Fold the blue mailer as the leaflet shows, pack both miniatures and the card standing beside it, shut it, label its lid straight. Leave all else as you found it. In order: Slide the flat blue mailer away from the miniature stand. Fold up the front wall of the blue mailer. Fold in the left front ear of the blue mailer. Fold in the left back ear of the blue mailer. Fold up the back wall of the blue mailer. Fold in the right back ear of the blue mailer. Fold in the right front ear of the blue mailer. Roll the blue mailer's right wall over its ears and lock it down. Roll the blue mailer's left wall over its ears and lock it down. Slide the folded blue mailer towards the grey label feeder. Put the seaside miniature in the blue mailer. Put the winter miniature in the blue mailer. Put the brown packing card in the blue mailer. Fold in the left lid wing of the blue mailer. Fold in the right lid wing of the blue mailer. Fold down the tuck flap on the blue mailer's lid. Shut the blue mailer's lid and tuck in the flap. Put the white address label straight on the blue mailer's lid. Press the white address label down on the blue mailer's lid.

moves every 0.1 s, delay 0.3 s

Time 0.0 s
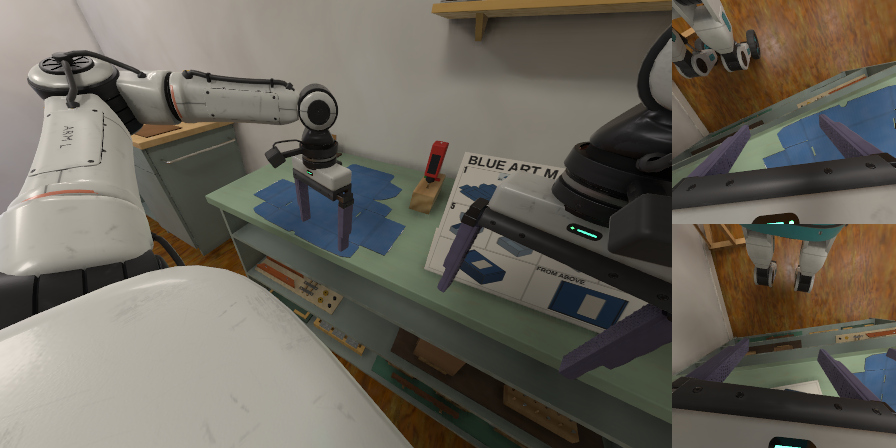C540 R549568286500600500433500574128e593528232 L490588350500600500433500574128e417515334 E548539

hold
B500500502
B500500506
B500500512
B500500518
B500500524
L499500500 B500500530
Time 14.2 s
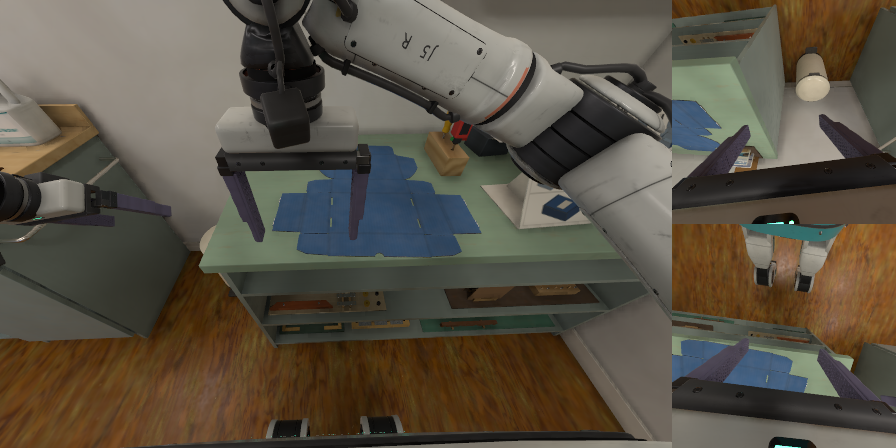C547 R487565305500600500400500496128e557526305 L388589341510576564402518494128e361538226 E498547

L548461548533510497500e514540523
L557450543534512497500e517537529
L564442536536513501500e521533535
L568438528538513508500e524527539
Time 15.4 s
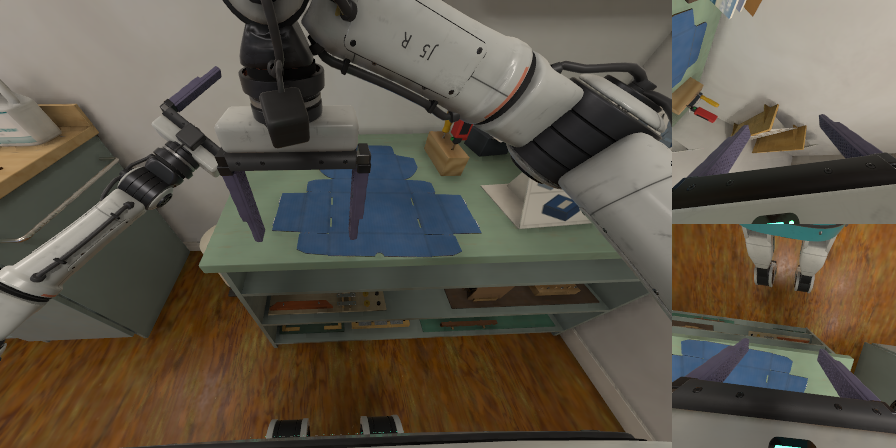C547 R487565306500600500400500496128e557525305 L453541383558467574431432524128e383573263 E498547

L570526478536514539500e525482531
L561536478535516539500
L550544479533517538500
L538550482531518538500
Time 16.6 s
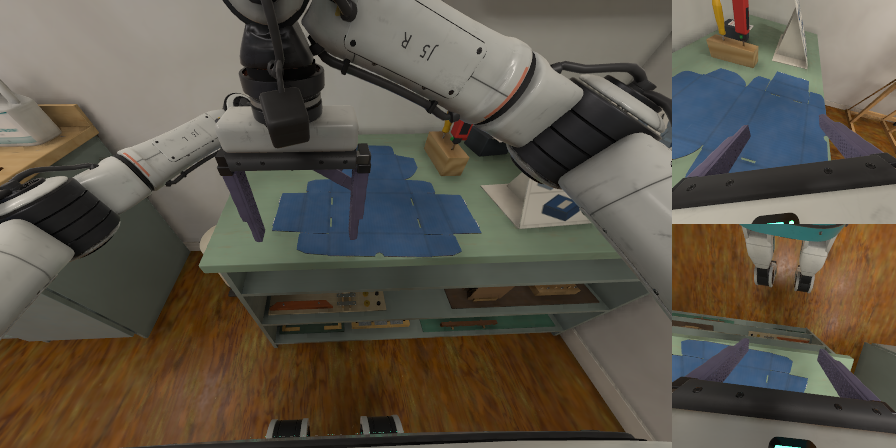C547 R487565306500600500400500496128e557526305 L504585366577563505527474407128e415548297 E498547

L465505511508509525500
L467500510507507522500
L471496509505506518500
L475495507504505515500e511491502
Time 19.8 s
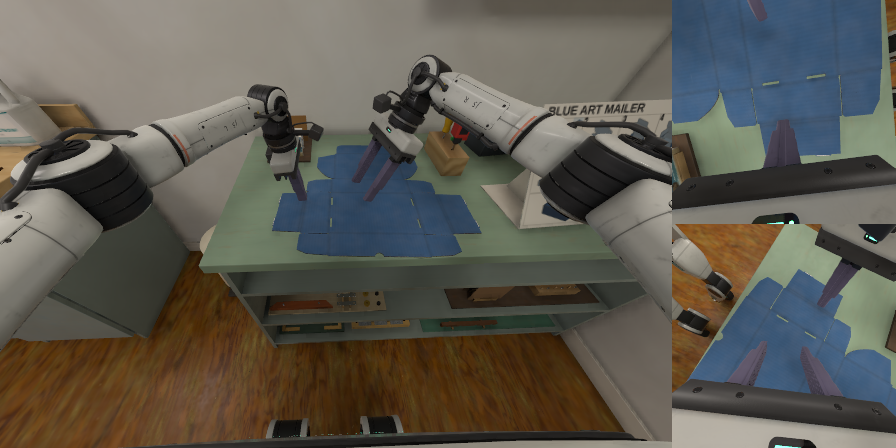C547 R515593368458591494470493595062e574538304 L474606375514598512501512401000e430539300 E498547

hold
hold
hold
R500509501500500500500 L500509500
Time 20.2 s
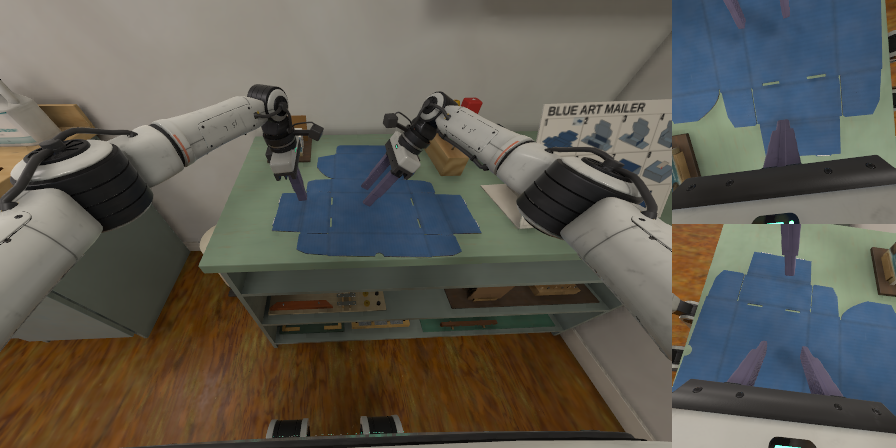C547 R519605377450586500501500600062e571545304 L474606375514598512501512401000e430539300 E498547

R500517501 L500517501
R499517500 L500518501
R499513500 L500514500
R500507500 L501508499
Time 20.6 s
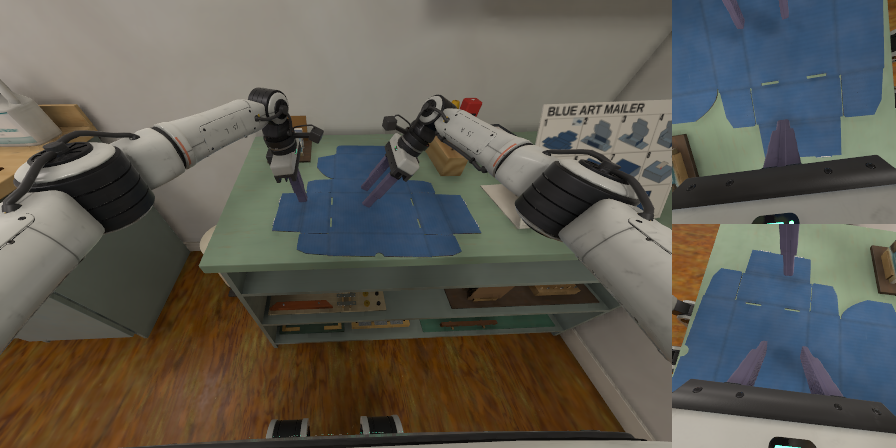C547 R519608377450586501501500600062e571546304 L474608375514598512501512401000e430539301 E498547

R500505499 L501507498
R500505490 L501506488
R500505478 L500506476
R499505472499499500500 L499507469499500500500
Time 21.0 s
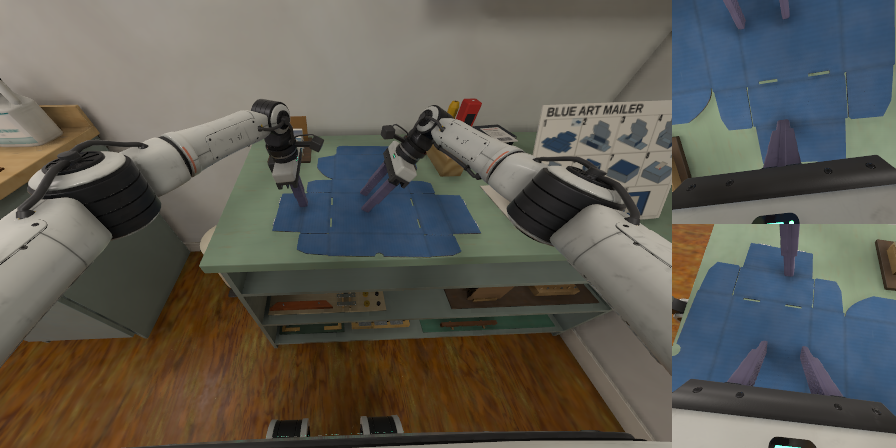C547 R518611378449586501501499600062e569548304 L474612376514598513501512401000e431542301 E498547

R498506471499498500500 L498507469499499500500
R496505472 L497507469
R495506470 L496507468497499500500
R493506471499498500500 L494507468
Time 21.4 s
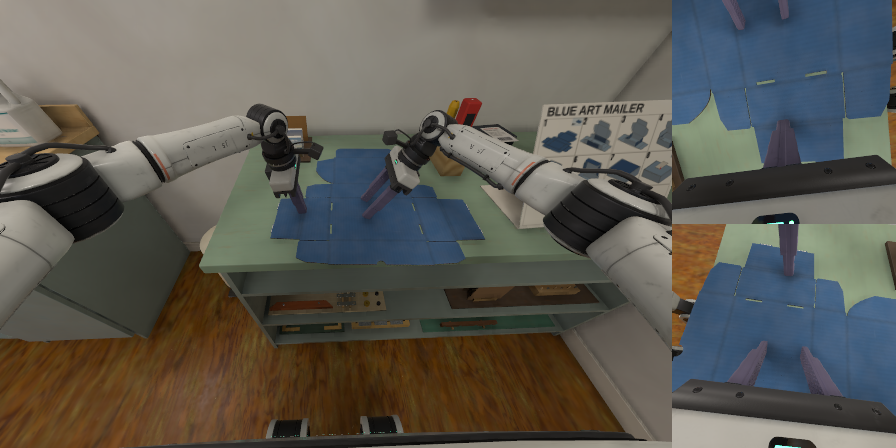C547 R518611369450586501501499600062e582551301 L474612367514598514501514401000e420542299 E498547

R491505472 L492507470
R489505473 L489507471498499500500
R487505475499498500500 L486507472498498500500
R483505477 L482507474
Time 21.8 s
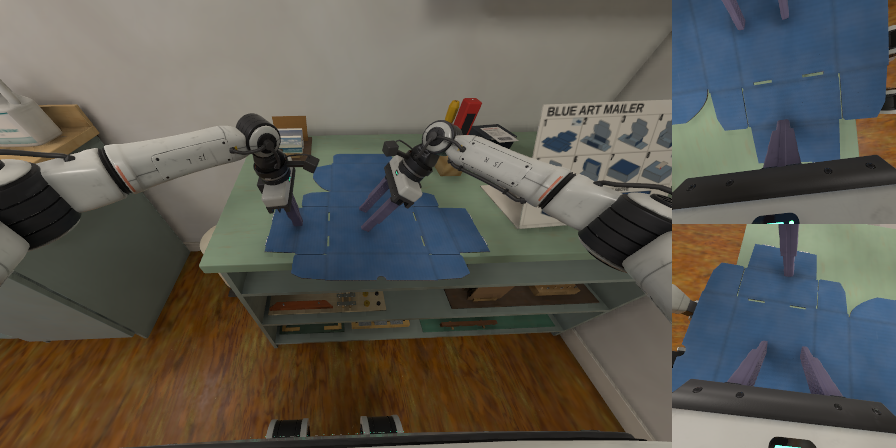C547 R516611357449586500499499600062e592553296 L472612355513598514502514401000e409541295 E498547

R480505481 L480507477498499500500
R486505488500499500500 L486507485
R494505494
hold
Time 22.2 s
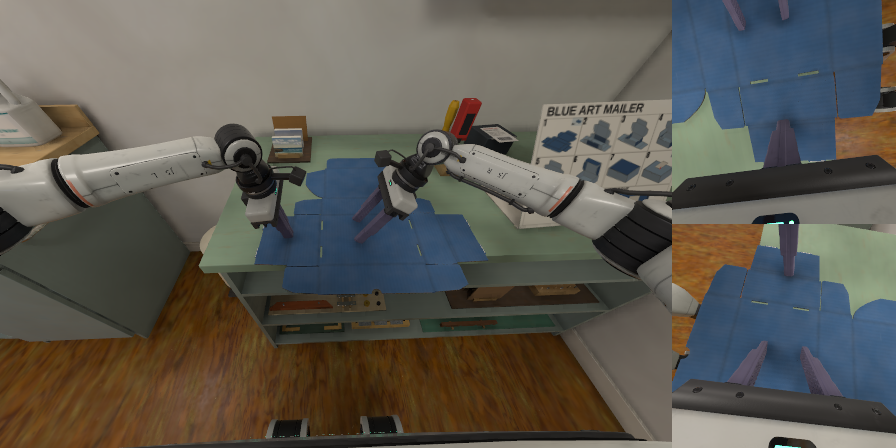C547 R510611348450586499497500600062e596553294 L466612344514598514504514401000e398541290 E498547

hold
R497505493 L496506492
R495505487 L495506486
R495505484 L495506483
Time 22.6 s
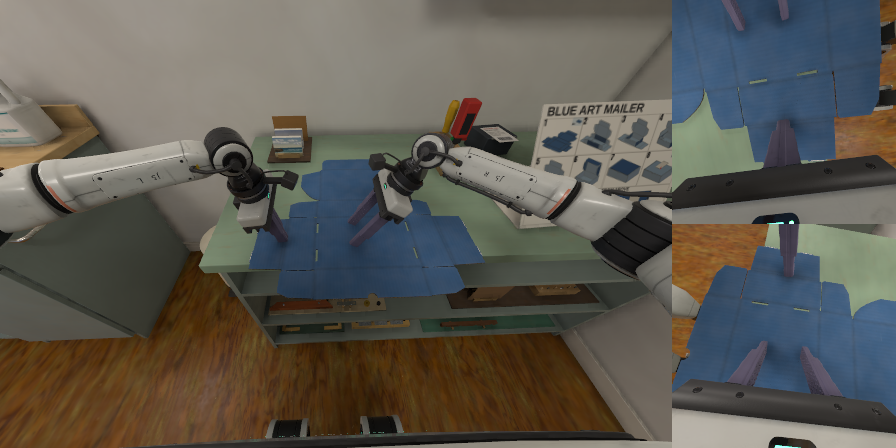C547 R508611346449586499497499600062e596554294 L464612342514598514505513401000e395541288 E498547

R496505485 L495506484
R497505490 L497507489
R499504495499499499500 L498505494
R500497497 L499498496
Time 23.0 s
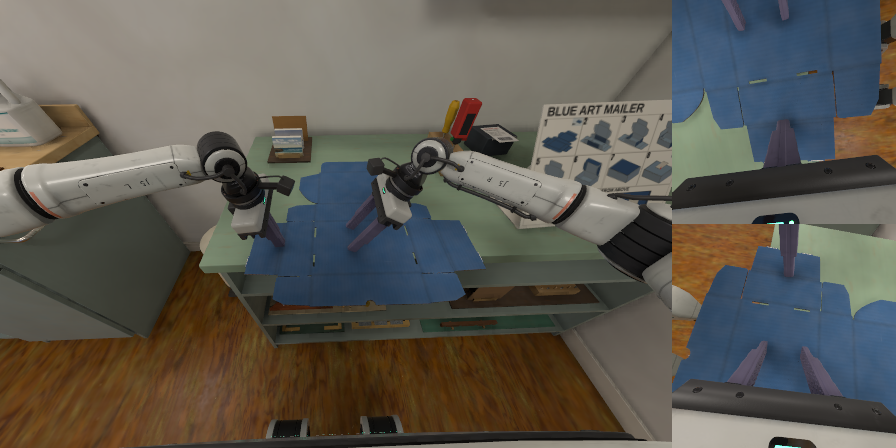C547 R507611341449586499497499600062e597554293 L463612337514598514505514401000e392541286 E498547

R500490500 L502488496
R503492512 L518475494
R505503520 L535469488501500500500
R505512515 L541482474502500499500
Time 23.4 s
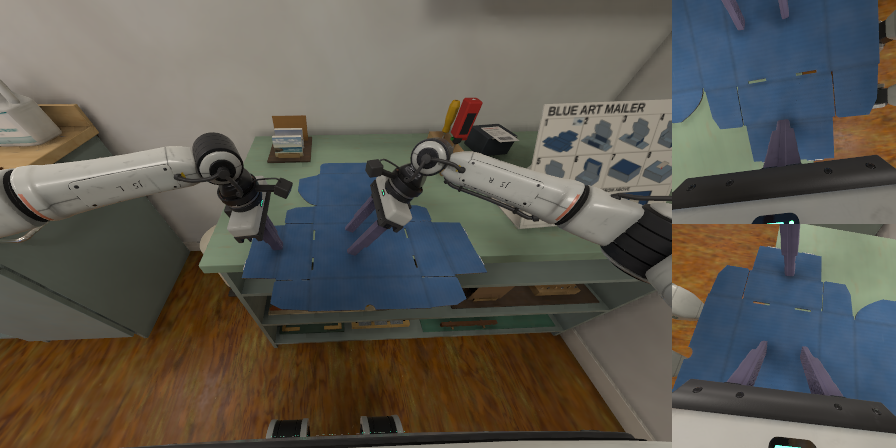C547 R507610339450587498496500600062e598554292 L462611335513598513505512401000e391541284 E498547

R502515505 L540498461503501498500
R500510501 L537505455504501498500
R500510500 L537507455504501498500
L538508456503501497500
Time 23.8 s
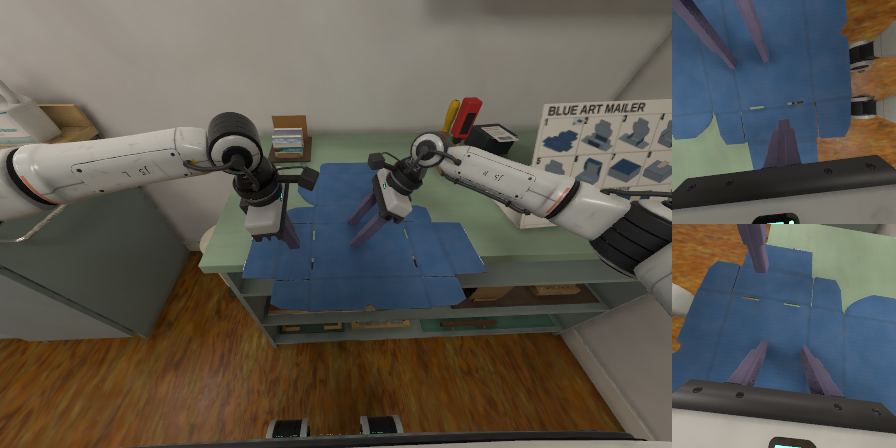C547 R508611345449586498496500600062e595554294 L477602326514598515505515401000e396537289 E498547

L538508456503501497500
L537508456503501498500e539503515
L535507459503501498500
L521504475
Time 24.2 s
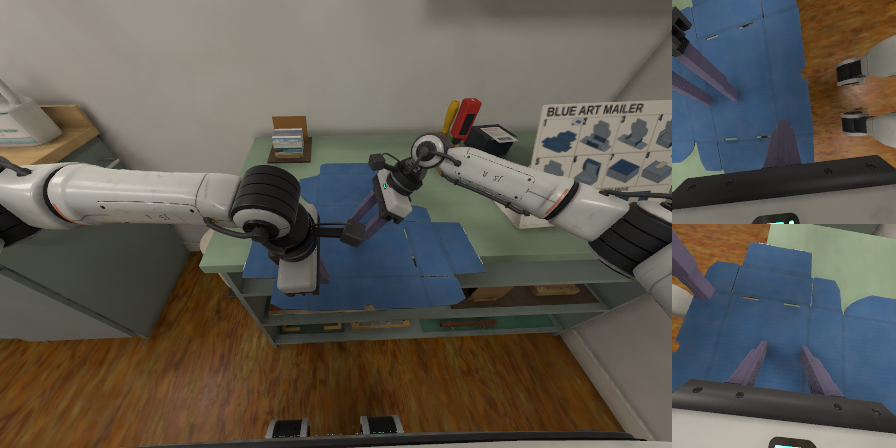C547 R508611346449586498496500600062e595554294 L494605306518596521504521402000e405539294 E498547

L506501493
hold
L500501501
L500503501
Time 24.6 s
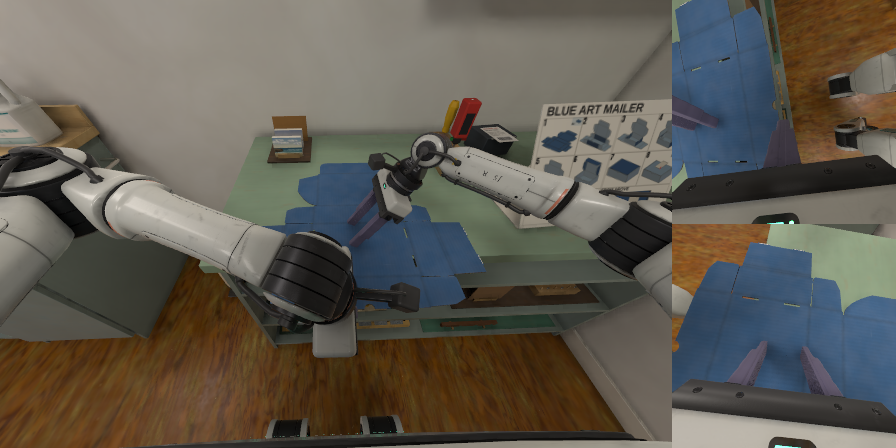C547 R508611346449586498496500600062e595554294 L506607292520595525503525403000e421540299 E498547

L499515501
L497526502
L497524506
L498516510
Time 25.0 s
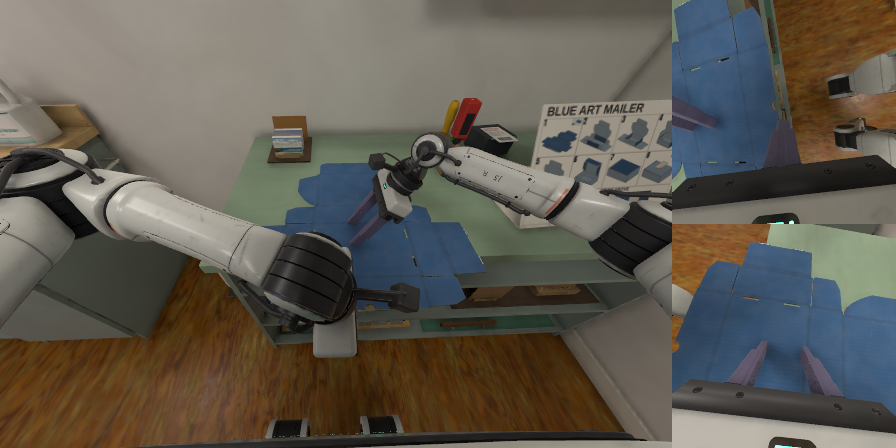C547 R508611346449586498496500600062e595554294 L506608292520595525503525403000e421541299 E498547

L499502508
L500490504
L500483505
L500481508
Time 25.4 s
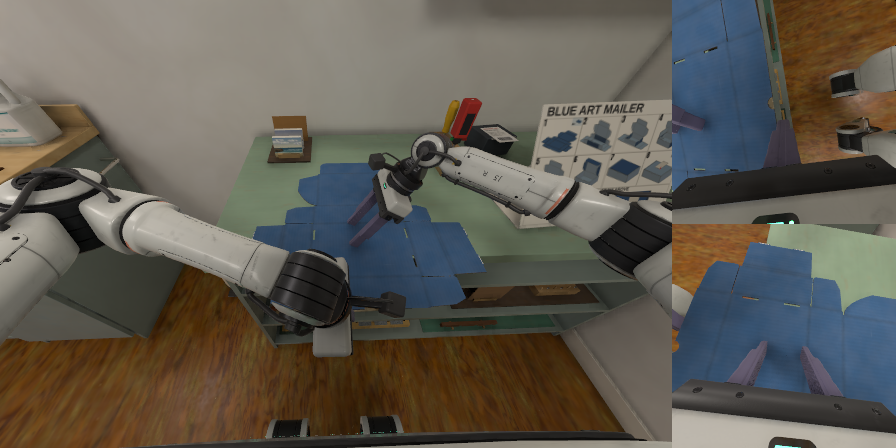C547 R508611346449586498496500600062e595554294 L505616295520595524503524403000e419546298 E498547

L500479512
L501478516
R500510498500500499500 L501479520
L500481524
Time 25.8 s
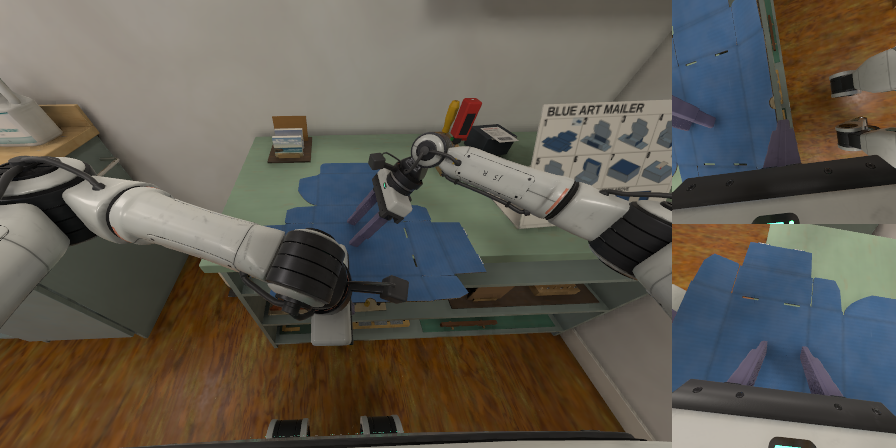C547 R508611346449586498496500600062e595554294 L505610296520595524503523403000e418542299 E498547

L500485528
L500491530
L500497531
L499502531
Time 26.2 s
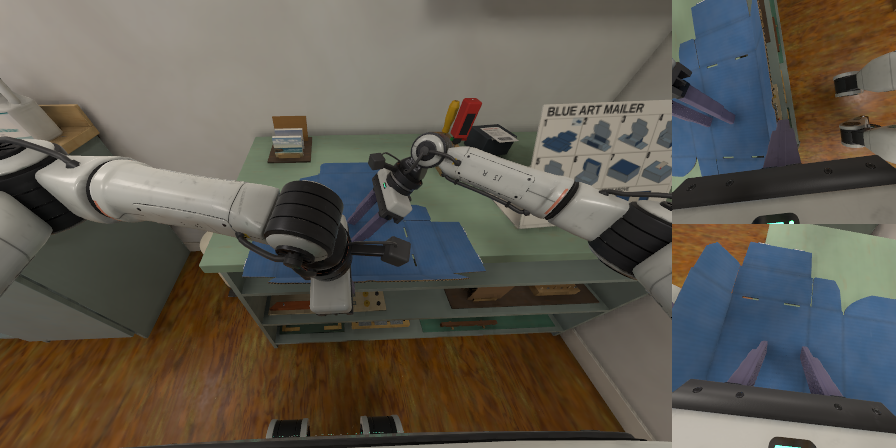C547 R508611346449586499496499600062e595554294 L504601303520595523503523403000e417537298 E498547

L499507530
L499512526
L499510516
L499505503
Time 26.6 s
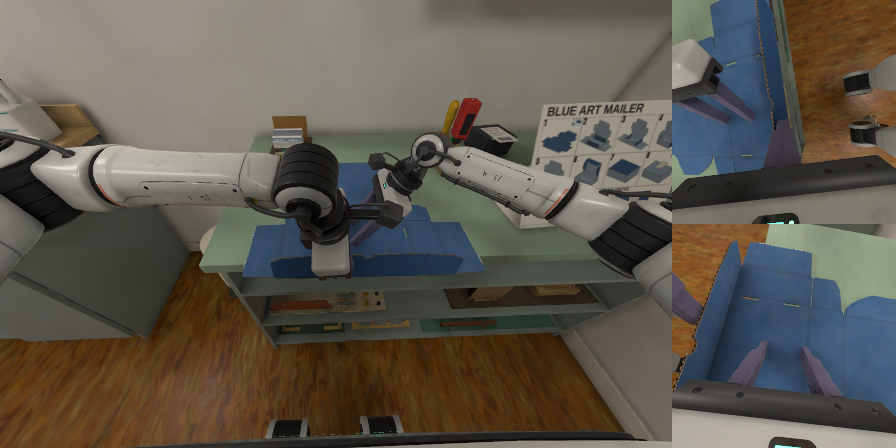C547 R508611346449586499496499600062e595554294 L504599316520595524503524403000e416536298 E498547

L500497481
L499494462e499493501
L494502459500500499500e493496499
Re500501500 L485511465499500497500e481506492
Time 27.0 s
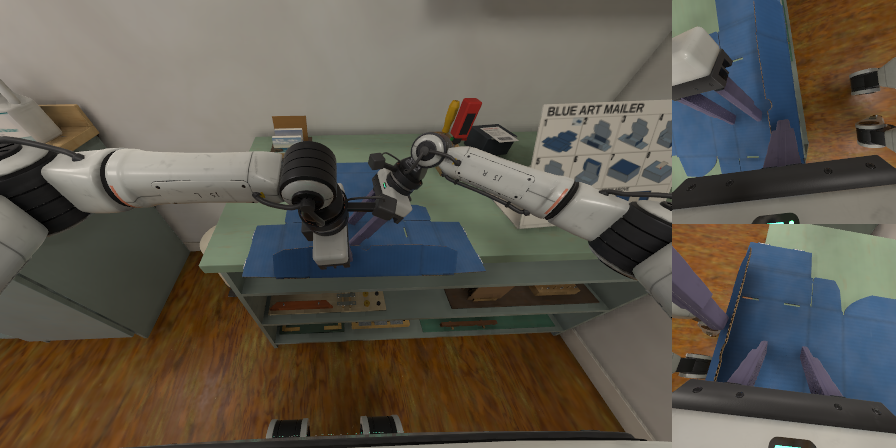C547 R508611346449586498496500600062e595554294 L504601319520595525503524403000e415538298 E498547

L470513479498499494500
L457510493497499492500
L451508499496499492500
L452507500497499492500
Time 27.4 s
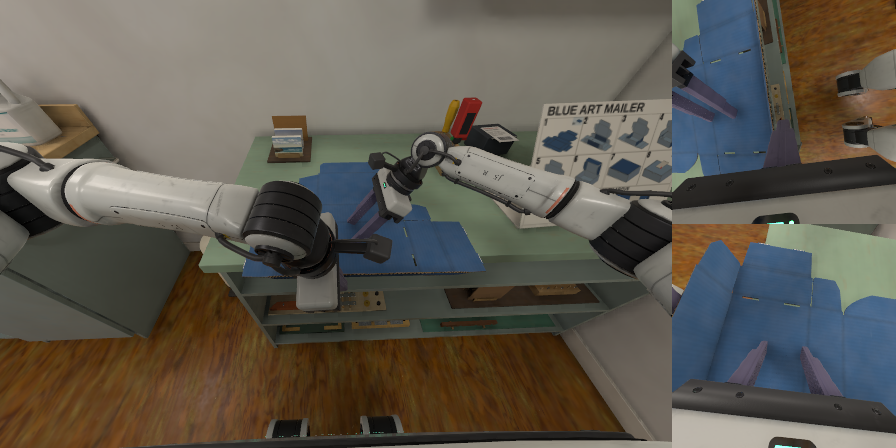C547 R508611346449586498496500600062e595554294 L499603302523594524504524403000e411537296 E498547

L455505503497499492500
L460502508497499493500
L475496518495500496500
L491490528493502498500
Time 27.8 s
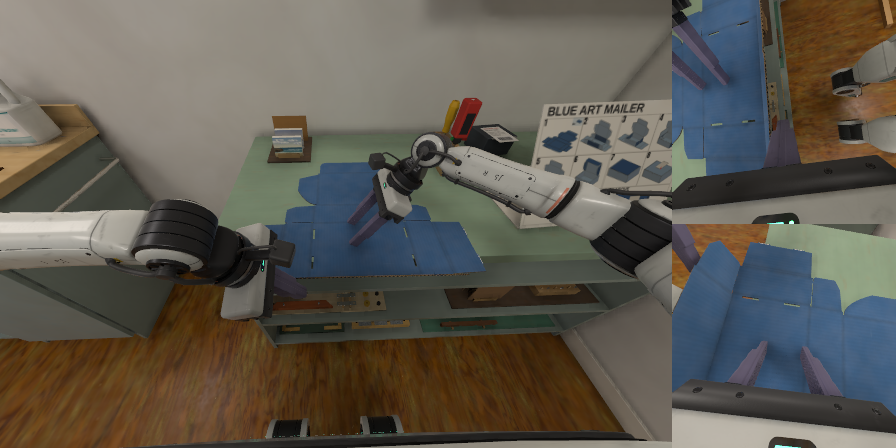C547 R508611346449586498496500600062e595554294 L478606302535591521509519402000e384543278 E498547

L504487532493503498500e513491519
L513487531493503498500e519493526
L522488526493503499500
L528492520493504501500
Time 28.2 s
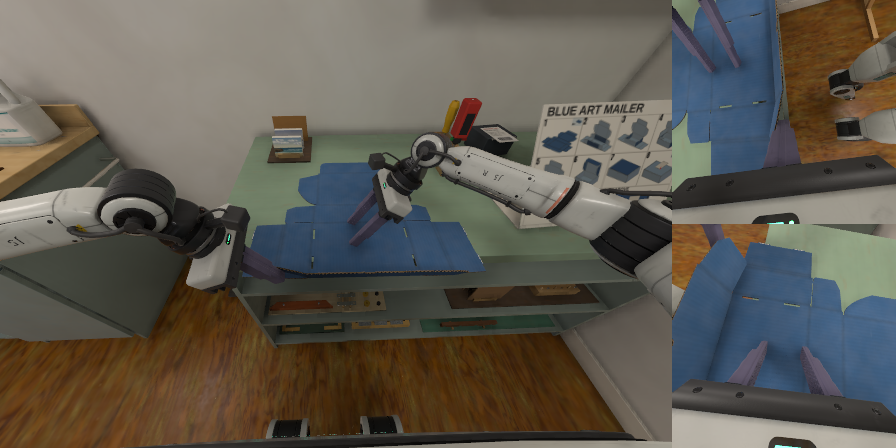C547 R508611346449586498496500600062e595553294 L470603311542590513508511401000e374542267 E498547

L533497512493504502500
L535501504492504501500
L534506493491504501500
L530510486491504501500
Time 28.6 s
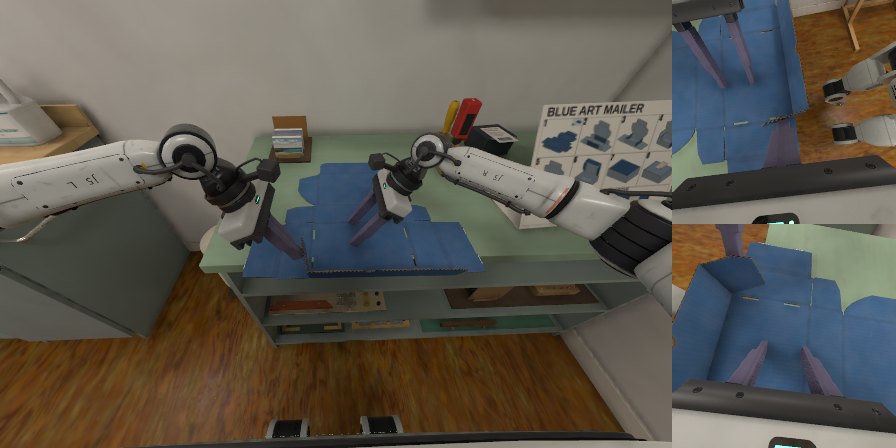C547 R508611346449586498496500600062e595554294 L480599321543591500502499400000e385540280 E498547

L523512483
L515512484499500500500
L507508490
L501503500
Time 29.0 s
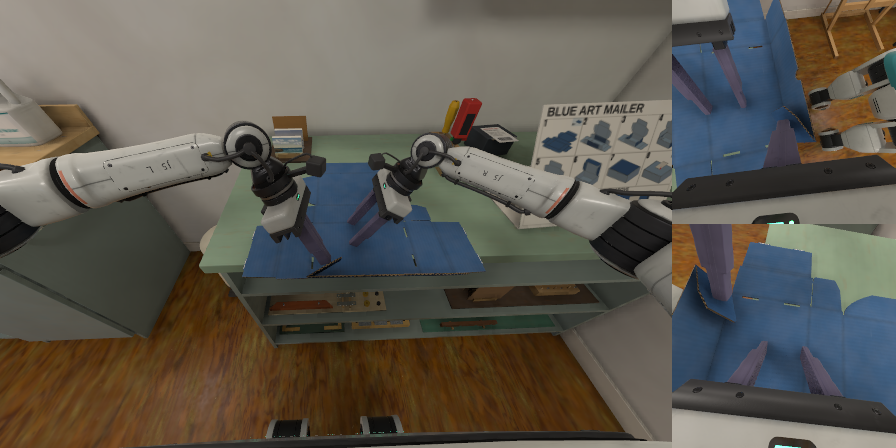C547 R508611346449586498496500600062e595554294 L494601317540590485496486401000e400542291 E498547

L497500519502499499500
L494498536504498499500
L490496543506497498500
L487495542507497497500
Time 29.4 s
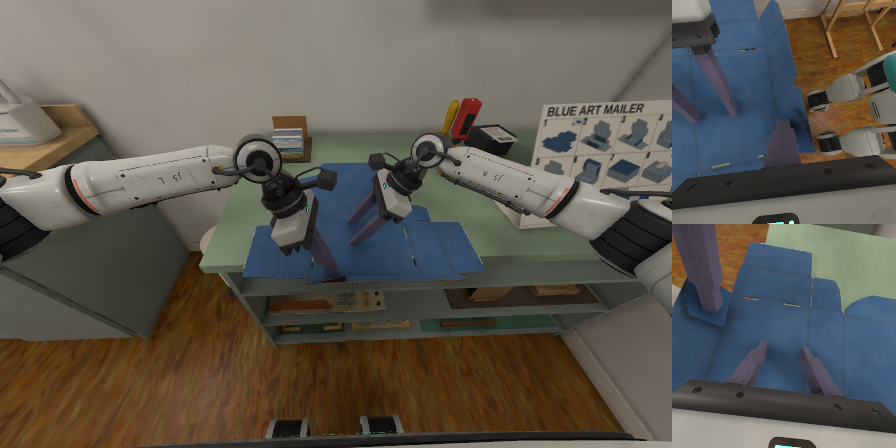C547 R508611346449586498496500600062e595554294 L497604315541590486497486401000e402543292 E498547

L481493539507497497500e490495495
L478491534506497496500
L485494520504498497500
L495499506
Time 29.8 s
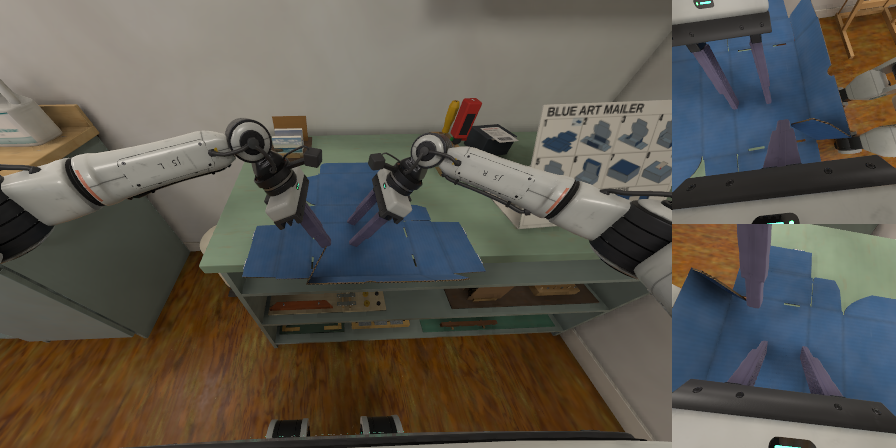C547 R508611346449586498496500600062e595553294 L492602333544590496500495400000e402543292 E498547

hold
hold
hold
hold
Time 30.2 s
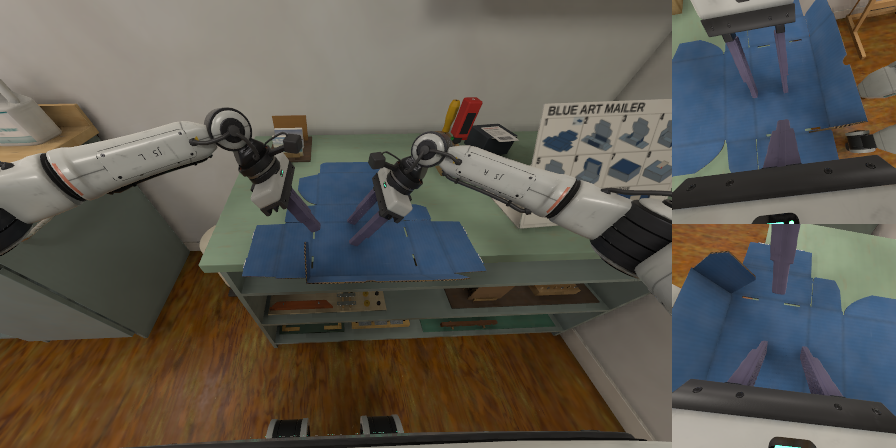C547 R508611346449586498496500600062e595553294 L486599340547588501503500400000e398542290 E498547

R500501497 L491499507
R500494495500500499509 L481497514
R499493484 L478496517500500499500
R499496471500500500518 L478496516
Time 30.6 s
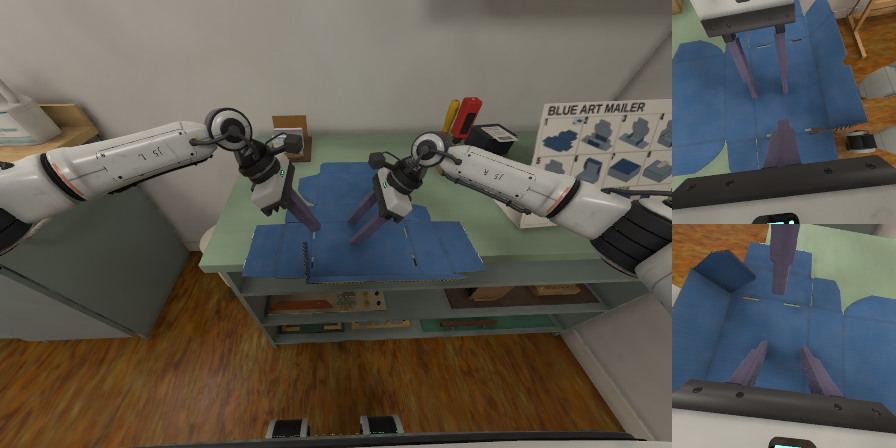C547 R508611346449586498496500600062e595553294 L486599340547588501502500400000e398542290 E498547

R500500464 L479496515500500499500
R500501466500501500500 L479496516
R500508480 L478497516
R500513494e503502497 L478497517500500499500
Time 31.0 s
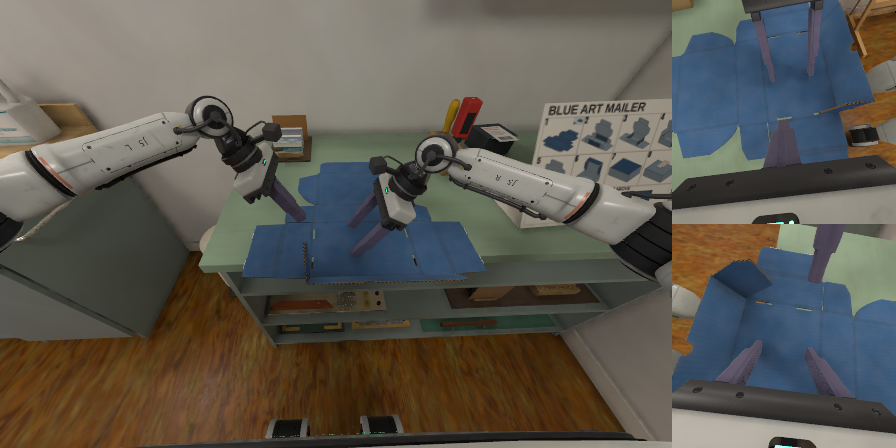C547 R508609337450587498496500600080e599552292 L476597347548588501503500400000e396541288 E498547

R499510499504499501500 L479498517
R500507500508499500500 L480501517
R500508500510500500500 L481506517
R500508500510500500500 L483512517
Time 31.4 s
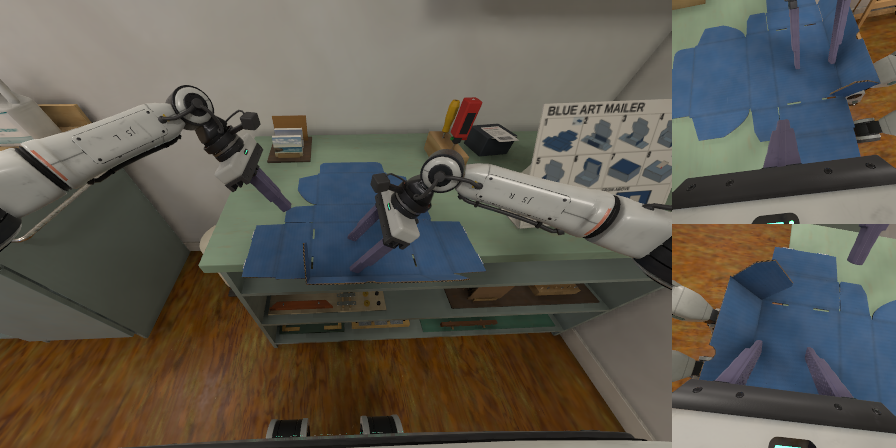C547 R508611330449586500497498600080e604553289 L466595355550587501503500400000e396541289 E498547

R500508501510500500500 L487518516500499500500
R500508501509500499500 L492522514
R500508501506500499500 L497525509
L503525504
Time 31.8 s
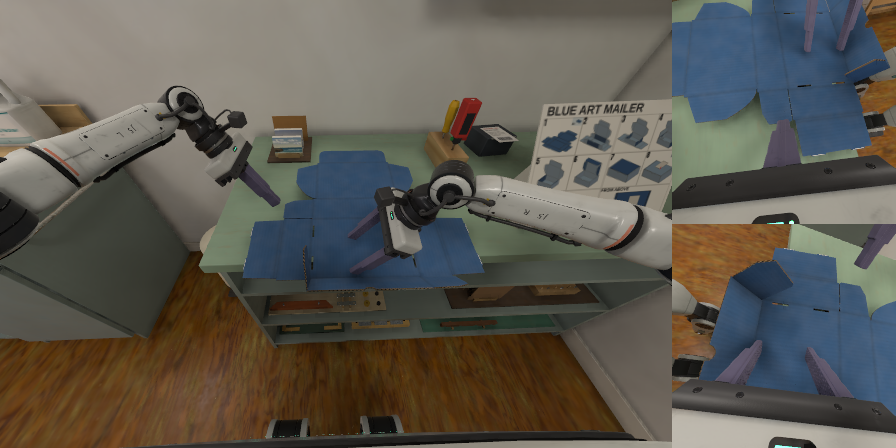C547 R508610329448585513497483598081e608553286 L458599362550587501502500400000e399542290 E498547

L509519502
L513510501
R500509502498500500500 L511495501
R500509502496500499500 L507485501500500500500
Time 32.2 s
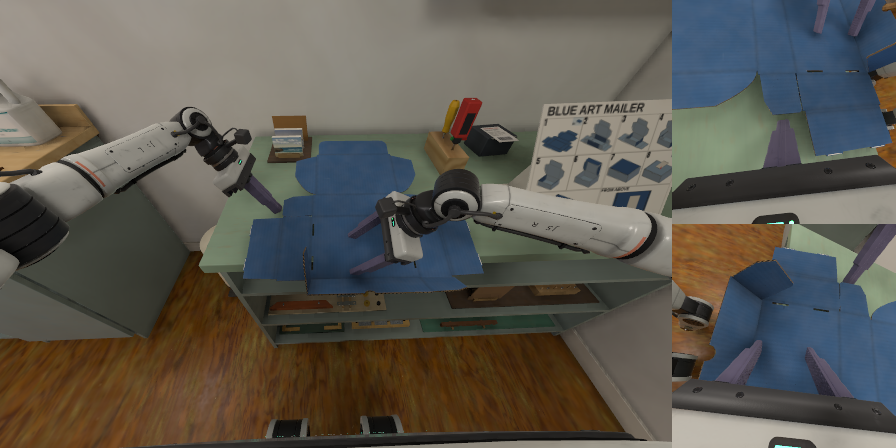C547 R508610329449583520497476597081e610553284 L458609365550587501503500400000e403547292 E498547

R500509502494500499500 L506483501
R500509502493500499500 L509487501
R500509501492500499500 L513490501
R500509501492500499500 L517491501
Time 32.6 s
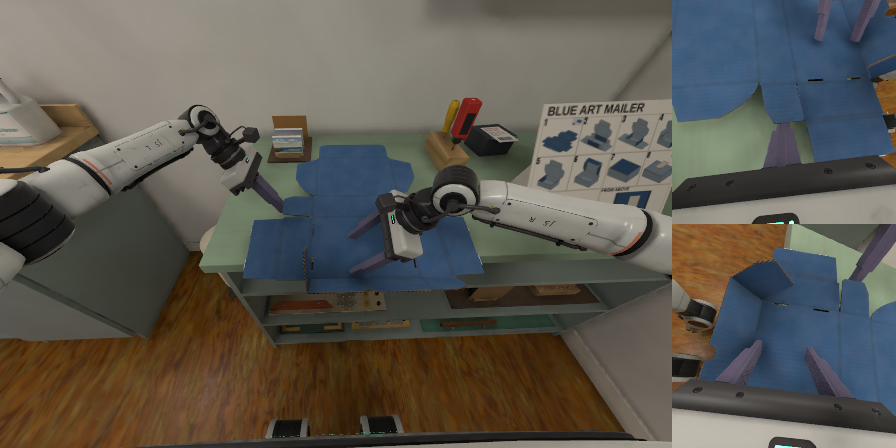C547 R508610329449584516497480598081e610553284 L462606365550587502503500400000e404546293 E498547

R500509501491500499500 L521493501
R500509501492500499500 L522496501
R500509500495500499500 L524496501
L526495501
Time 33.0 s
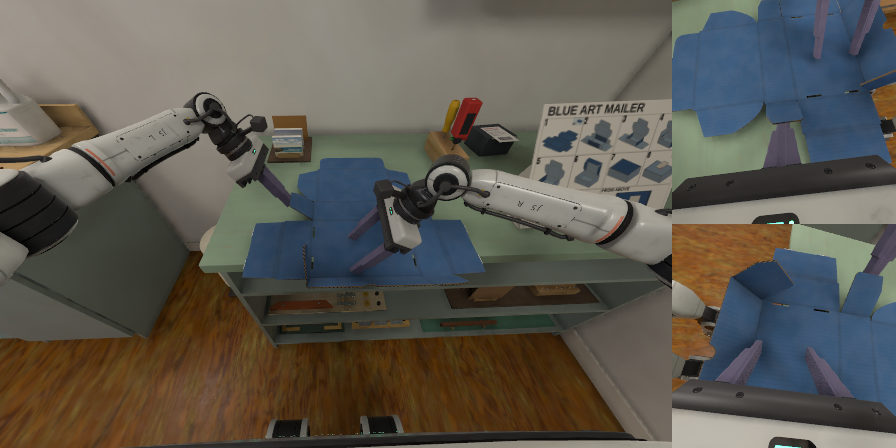C547 R508611330449586504497494600080e607553287 L468601365550587502503500400000e406544294 E498547

L528499502
L529505502
R500508500500500499500 L527512501
L523516501
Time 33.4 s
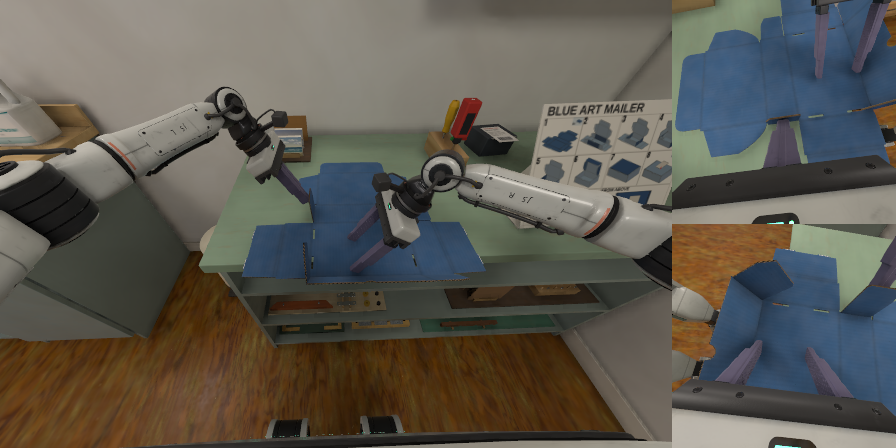C547 R508611330449586498497500600080e604553289 L480599365550587501503500400000e412543297 E498547

L517517501
L512517501
L507514501
L504511501
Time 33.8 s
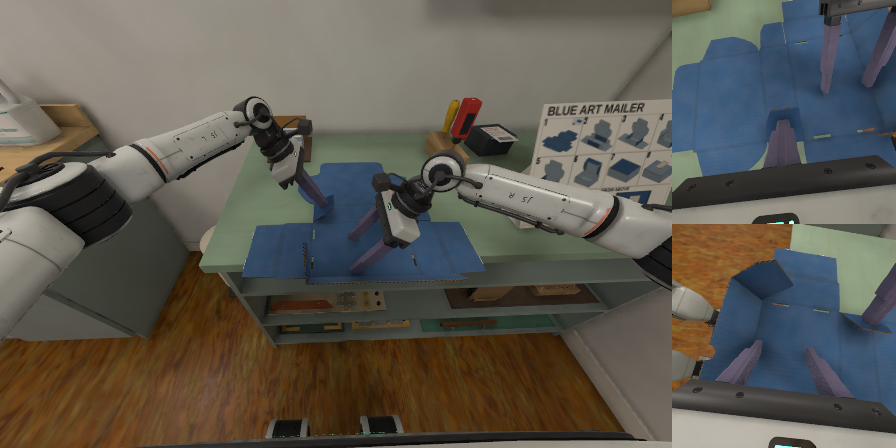C547 R508611330449586499497500600080e604553289 L491604366550587501503500400000e420545299 E498547

L502507501
L500502500
L498495500
L494488500500500500540
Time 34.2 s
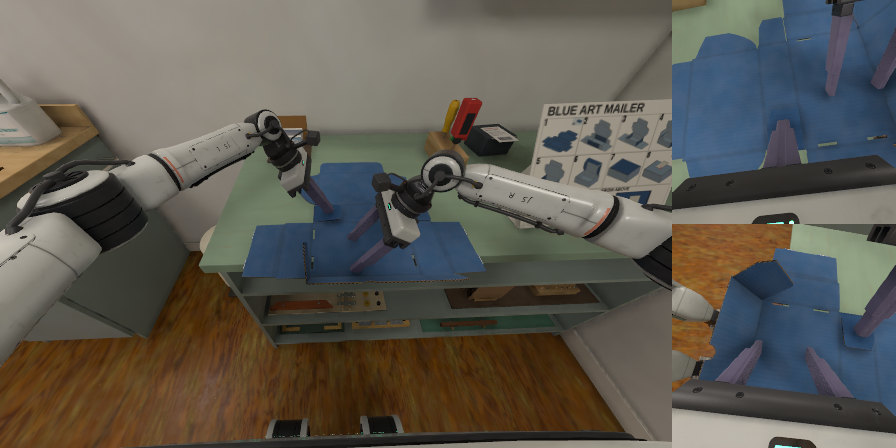C547 R508611330449586499497500600080e604553289 L494609366550587501503500400000e424547299 E498547

L485481501500500500540
L477479501500500500540
L472483500500500500540
L470490500500500499540
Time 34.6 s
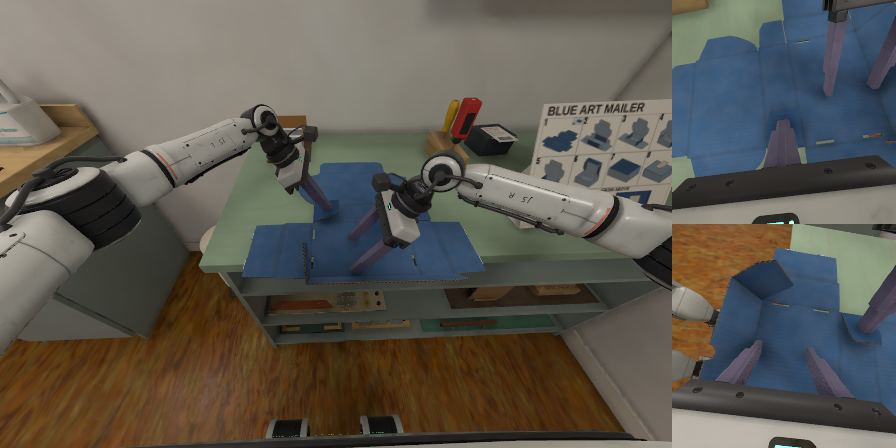C547 R508611330449586499497500600080e604553289 L492605365550587502503500400000e422546299 E498547

L472497500499500499540
L477503499499500501540
L490504498500500506540
L502503496500501511540
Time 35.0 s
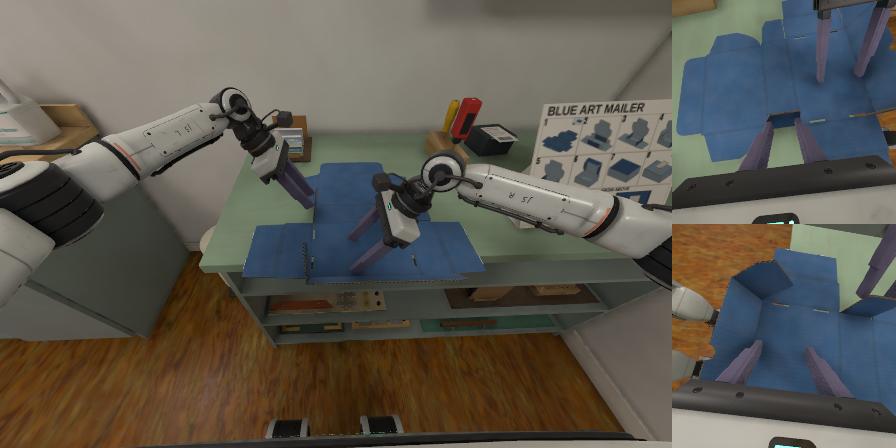C547 R508611330449586499497500600080e604553289 L479599365550586502503501400050e413543297 E498547

L508502494499500512528
L508503494499500512500e516487506
L507502495500500513500e517484506
L507501495500500513500e518489505
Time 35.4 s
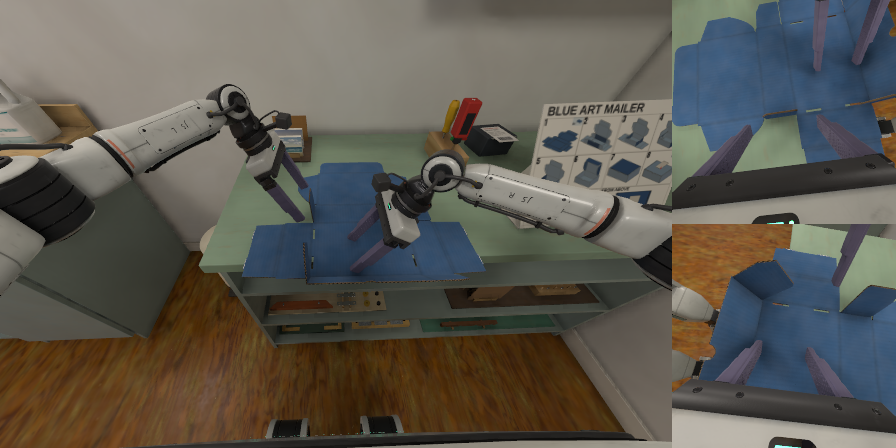C547 R508611330449586499497500600080e604553289 L476600364541591501503500400127e412541297 E498547

L507502494499500512500e520491504
L507502495499500511500e520491503
L504501497500500507500e512496502
L501500499500500503500
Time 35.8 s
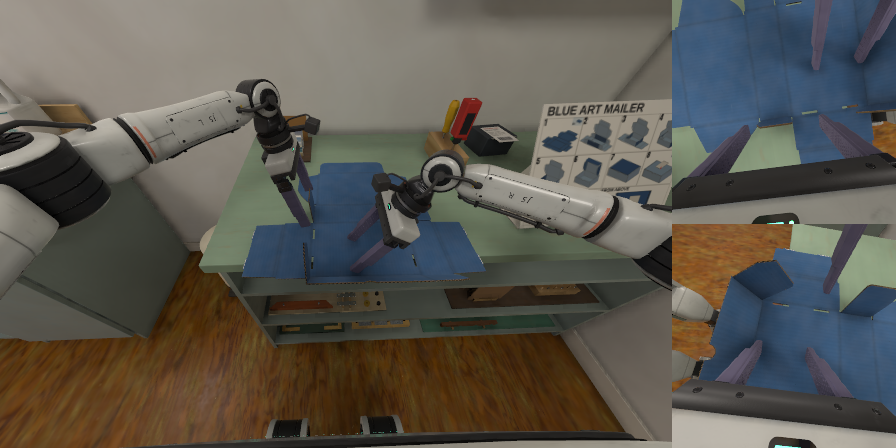C547 R508611330449586499497500600080e604553289 L480601361523597501503500400128e419536299 E498547

hold
hold
L500501501
hold
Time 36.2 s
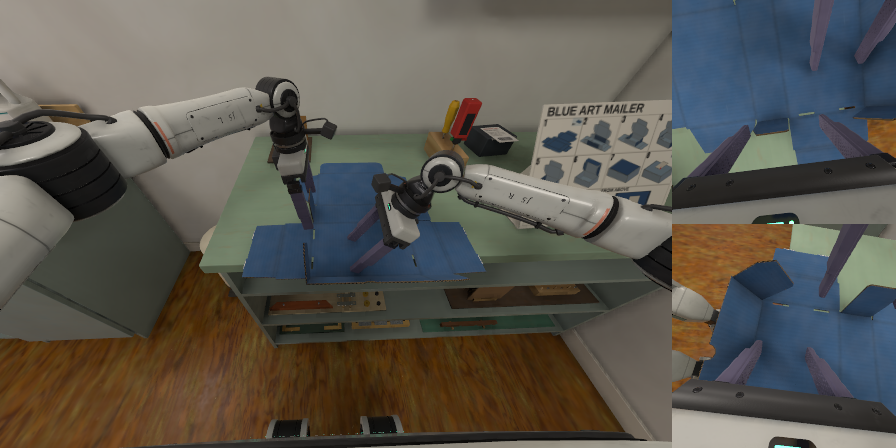C547 R508611330449586499497500600080e604553288 L481601359514599501503500400128e425534300 E498547

L500500498
L500498492499500500500
L500494489497500500500
L500489489494500499500
L501485487492501499500
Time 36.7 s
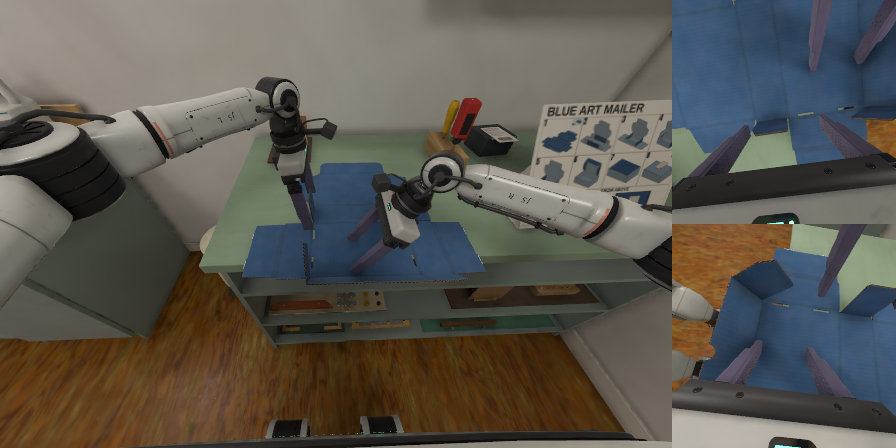C547 R508611330449586499497500600080e604553288 L481601359514599500503500400128e425534300 E498547

L501483483490501500500
R500508500 L501484478490500500500
L501488475492500500500
L500494472493501501500
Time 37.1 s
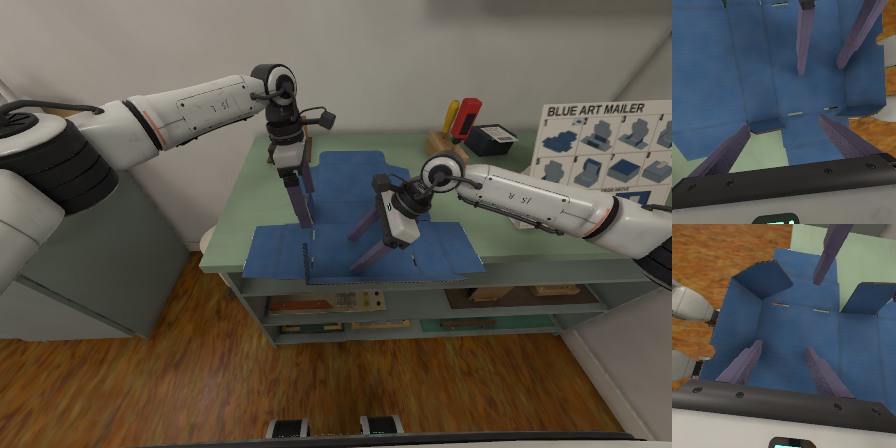C547 R508611329449586498496500600080e604553288 L481595354515599492503492400128e424532300 E498547

L501498470493501500500
L501502470493500500500
L501506471493500500500
L501510473
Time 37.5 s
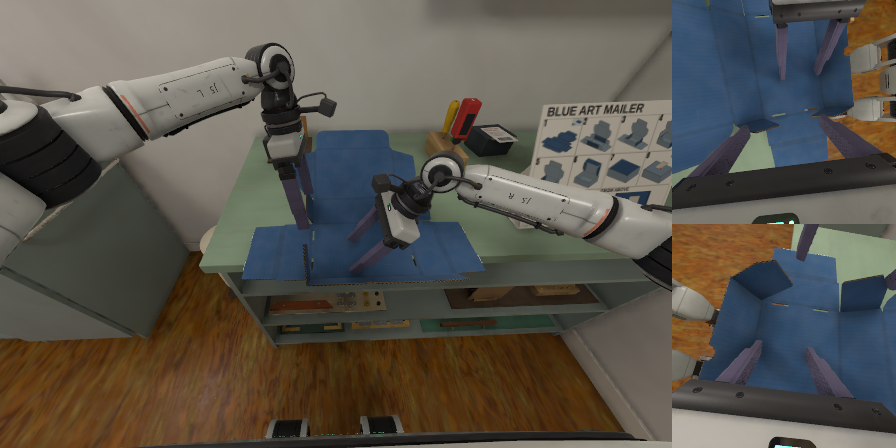C547 R508611329449586498496500600080e604553289 L481588344514598485503485401128e422529299 E498547

L500514477497501500500
L499517484501501500500
L499520492504500501500
L499518500505500501500
